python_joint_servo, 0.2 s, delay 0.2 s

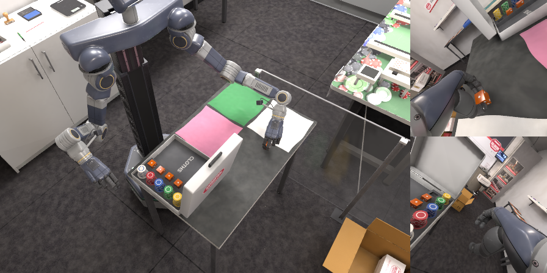R joints 85 25 -36 114 56 -92 -34, 404 -402 182, 25 5 -97, 95 17 26, 45, tips 15 16 125, 24 77 126, 7 77 126, -10 40 66, -21 39 59. L joints 40 52 -38 42 73 -77 -81, 599 304 30, 7 -12 -99, -50 85 -14, 29, tips 15 -24 125, 24 -67 126, 6 -68 125, -10 -40 66, -22 -39 60. Torso joints 597. Base. Camera 1118 -474 1284, -48 37 -80, 63 78 -2
right.servo_j([1.492, 0.431, -0.626, 1.981, 0.981, -1.607, -0.594])
right.gripper.move(0.045)
right.move_thumb(0.015, 0.016, 0.125)
right.move_index(0.024, 0.077, 0.126)
right.move_middle(0.007, 0.077, 0.126)
right.move_ring(-0.010, 0.040, 0.066)
right.move_little(-0.021, 0.039, 0.059)
left.servo_j([0.691, 0.900, -0.661, 0.732, 1.277, -1.348, -1.417])
left.gripper.move(0.029)
left.move_thumb(0.015, -0.024, 0.125)
left.move_index(0.024, -0.067, 0.126)
left.move_middle(0.006, -0.068, 0.125)
left.move_ring(-0.010, -0.040, 0.066)
left.move_little(-0.022, -0.039, 0.060)
torso.move(0.597)
base.move(0.000, 0.000, 0.000)

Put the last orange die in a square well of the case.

right.gripper.move(0.046)
right.move_middle(0.007, 0.077, 0.125)
left.gripper.move(0.011)
left.move_thumb(0.016, -0.039, 0.121)
left.move_index(0.023, -0.059, 0.124)
left.move_middle(0.006, -0.063, 0.123)
left.move_ring(-0.010, -0.040, 0.063)
left.move_little(-0.021, -0.040, 0.058)
